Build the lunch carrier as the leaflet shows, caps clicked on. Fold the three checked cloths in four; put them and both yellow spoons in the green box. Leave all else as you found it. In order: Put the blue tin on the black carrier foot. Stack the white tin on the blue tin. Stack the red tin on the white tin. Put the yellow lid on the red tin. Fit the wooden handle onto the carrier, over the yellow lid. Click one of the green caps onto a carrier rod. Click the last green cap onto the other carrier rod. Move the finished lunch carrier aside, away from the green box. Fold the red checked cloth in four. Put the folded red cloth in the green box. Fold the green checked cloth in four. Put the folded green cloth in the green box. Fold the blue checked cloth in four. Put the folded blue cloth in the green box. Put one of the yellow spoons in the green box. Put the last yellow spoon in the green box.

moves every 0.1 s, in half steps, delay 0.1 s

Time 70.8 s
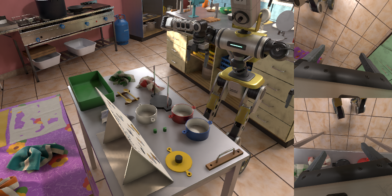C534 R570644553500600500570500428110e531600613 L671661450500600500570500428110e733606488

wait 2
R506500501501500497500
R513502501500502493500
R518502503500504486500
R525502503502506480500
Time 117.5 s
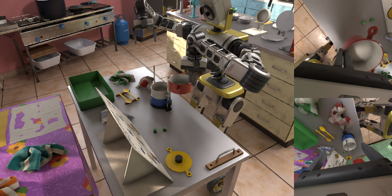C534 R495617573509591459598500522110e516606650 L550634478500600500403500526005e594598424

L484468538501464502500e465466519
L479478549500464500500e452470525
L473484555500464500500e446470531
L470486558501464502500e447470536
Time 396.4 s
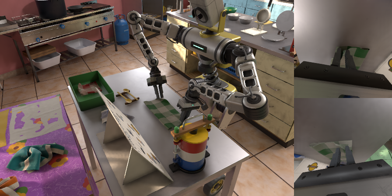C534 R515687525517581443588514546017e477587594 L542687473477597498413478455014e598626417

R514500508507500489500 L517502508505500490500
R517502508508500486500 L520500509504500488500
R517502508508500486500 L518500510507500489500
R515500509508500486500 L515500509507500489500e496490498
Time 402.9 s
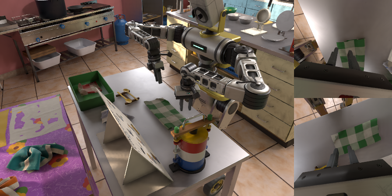C534 R512655519513599493539488409029e474601590 L543667469500600506400500491030e595613416

R481494496504478521500e504468476
R485494498504482518500e503478482
R486496497502486515500e503482486
R492498498501490509500e504486491
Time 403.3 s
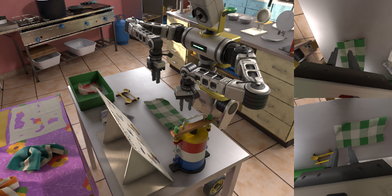C534 R508654518498600496555498417029e475594584 L543667470500600506400500491030e595613416

hold
hold
R500500500
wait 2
R505502497 L496500498500504500500
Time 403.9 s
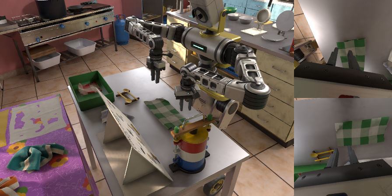C534 R507654518496600496558499418029e475593583 L543667470500600506400500491030e595613416

R509504492501502502503 L491502494500510500500
R517510482 L485502491502520499500
R525512475500504500500 L480502487504528500500
R530514472500504500500 L476502484504532500500
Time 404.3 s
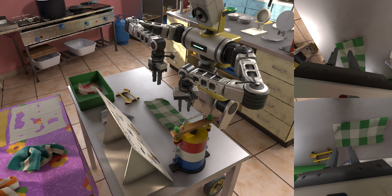C534 R510655515495600497557500418032e475593580 L541668468501600507400501502030e594613416

R530516469500504500500 L473502484503534501503
R530516469498504501500 L473502484503534501500
R530516469498504501503 L473504484504534500500
R532516468500504500500 L475504483504534500500
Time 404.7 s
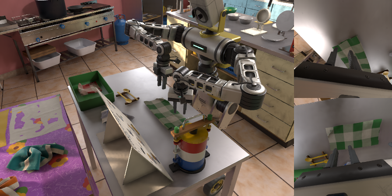C534 R516658509494600497554500416032e476594569 L535668464503600509404500527033e592613416

R531518467500504500500 L476504484504534500500
R534520464499504503500 L478506488503534498500
R535522462498506504500 L481508493503534498500
R535524457497506502500 L485510495503534498500
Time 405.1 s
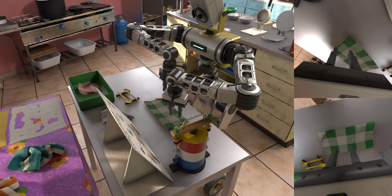C534 R524663501493600497551501414035e479595557 L530669462507599511414501551033e588614417

R535524454498504501500e528510443 L485512498503536498500
R535524454498504501500e532508442 L485514498503534498500
R536526456498504501500 L486514497503534498500
R535526454498504501500 L489514497503532498500
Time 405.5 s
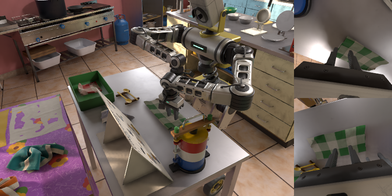C534 R531668491492600496547501412035e485597544 L527672461512599511431500572033e583616419

R532528454499504503500 L491516501503528498500e483500506
R530530453502502503500 L493520504504522500500
R531532455504500502500 L497522507506518501500
R527530457504500502500 L500522507506514501500
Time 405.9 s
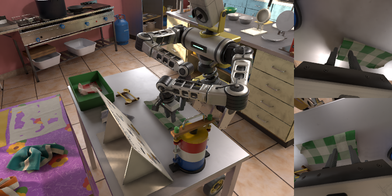C534 R538674481490599498545503411035e493602533 L525676461516598512446498584033e580617421

R522528460 L501520509504512502500
R516522469501500502500 L500516507503510501500
R512514481 L500510504503506501500
R506506491
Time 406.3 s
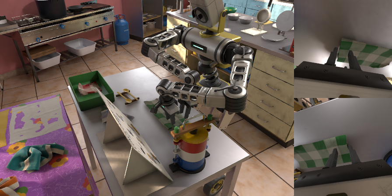C534 R542680473488599500545506411035e501606525 L525680463516598513454495589033e579619421

R501502497500500500500 L500502500500500500500
hold
hold
R501504502 L500504500
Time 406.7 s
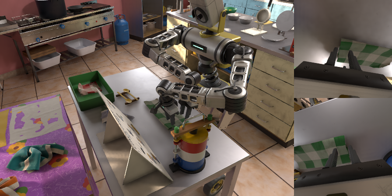C534 R543680472488599500545506411035e502607524 L525680463516598514454495589033e579620421

R500510500 L498510501
R500520500 L499518503
R500526500 L501524502
R501528502 L500528500
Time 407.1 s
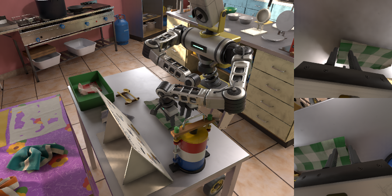C534 R543684473488599500545506411035e503608524 L525683463516598514454495589033e579621421

R498526501 L498528501
R500520500 L499522503
R500514500 L500512500
L500506500
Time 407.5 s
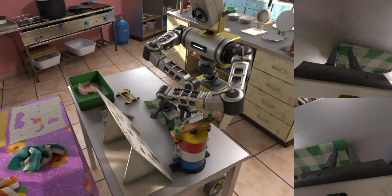C534 R543689473488599500545506411035e503611523 L525688464516598514454495589033e579623422

L500502500
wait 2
R500502500 L500502500
L500504500
R500504500 L501508502
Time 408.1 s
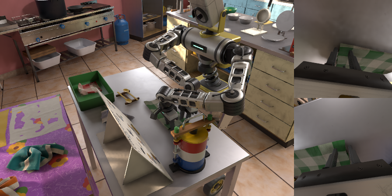C534 R543689473488599500545506411035e503612523 L525689464516598514454495589033e579624422

R500504500 L501508502
R500502500500500500494 L503508501502500499495
L501508502
L501510502
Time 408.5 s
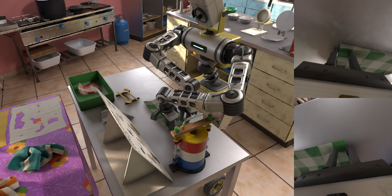C534 R543690473488599500545506411030e503612523 L525690464516598514454495589033e579624422

R500502500
R498504501499500498494 L501508502500500500490
L501508502501500502490
R497502499500500500500 L502506503503502501504
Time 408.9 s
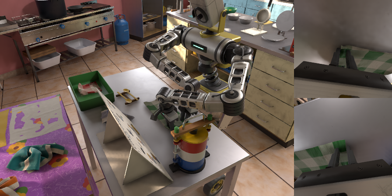C534 R543690473488599500545505411023e503612523 L525690464516598513454496589019e578624422

R499502498
R500504500500500500492 L501506502502500499490
L501508502502500499490
R500506500
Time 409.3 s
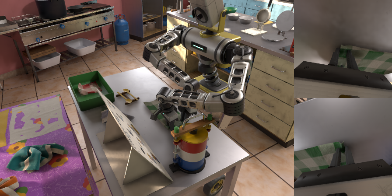C534 R543690473488599500545505411015e503612523 L525690464516598514455495589015e579625422

L503508501499500498504
R500506500501500502495 L503508501499498498497
hold
L502508499502500499500
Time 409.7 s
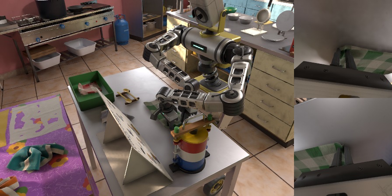C534 R543690473488599500545505411010e503612523 L525690464516598514455495589011e578625422

hold
R498506501502500499497 L503508498500500500497
hold
R500506500500500500503
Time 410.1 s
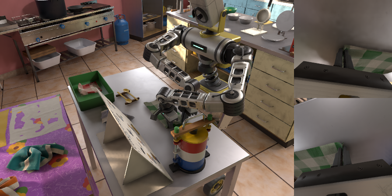C534 R543690473488599500545505411005e503612523 L525690464515598514455494589006e579625422

hold
R498506501500500500495
hold
hold
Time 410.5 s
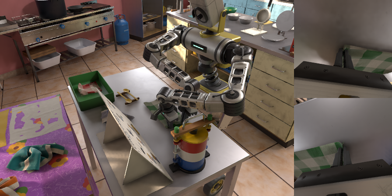C534 R543690473488599500545505411002e503612523 L525690464515598514455494589006e579625422

hold
hold
R500508500
hold
hold
R500506500
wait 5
R500508500
hold
R500506500
hold
hold
hold
R500508500
hold
hold
R500506500
hold
hold
hold
hold
R500508500
hold
L502508499499500498495
R500506500
hold
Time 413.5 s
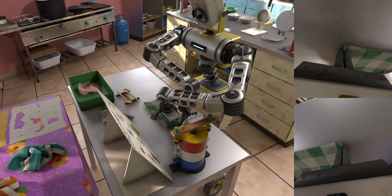C534 R543690473488599500545505411002e503612523 L525690464515598514455494589003e579625422

hold
hold
R500508500
hold
hold
R499500498
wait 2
R500502500
hold
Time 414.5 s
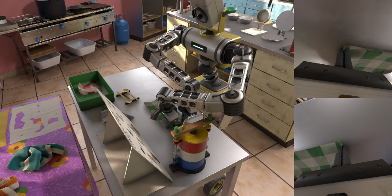C534 R543690473488599500545505411002e503612523 L525690464516598514455494589003e579625422

R500502500500500500510
R500504500500500500506 L501506497
R501506502500500500506 L501506497501500497500
L499504498
R500504500501498497512 L499502498499498498500
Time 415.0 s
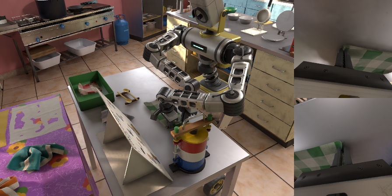C534 R543690473488599500545505411016e503612523 L525690464516598514455494589003e579625422

hold
R500504500500500500509 L500500500
L498496501
L498494501
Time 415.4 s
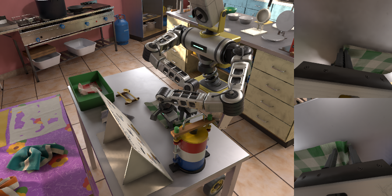C534 R543690473489599499546505411037e503612524 L525690464517598514454495589003e578625422

R500500500 L498488504499500498500
R500498500 L496486505
R500498500 L494486506497500499500
R502496499 L498490504
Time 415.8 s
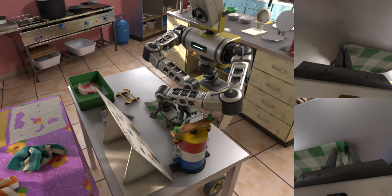C534 R543690473489599500546505411037e503612524 L524688465517598514454496589003e577624423

hold
L500498500
hold
hold
R498496497499500503500
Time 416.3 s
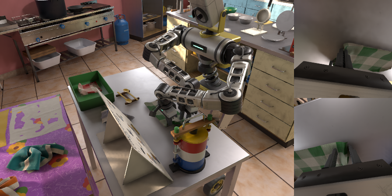C534 R543690473489599500546505411037e503612523 L524686465518598513454497589003e577623423

R497490492
R499486487497500507500
R498488485496500509500
R494498487496500509500
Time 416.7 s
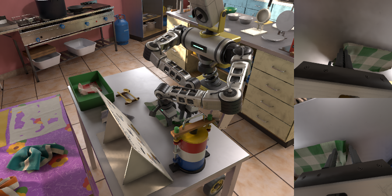C534 R543688471486599499546505411037e504611523 L524686465518598513454497589003e577623423

R495510492495500508500
R497514495
R501512497
R500508500
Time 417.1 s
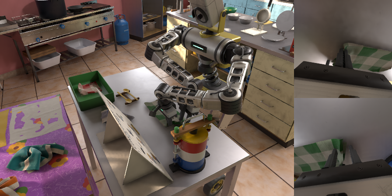C534 R542689469481598496545505411037e506610521 L524686465518598513454497589003e577623423

hold
hold
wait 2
R500502500
R500504500
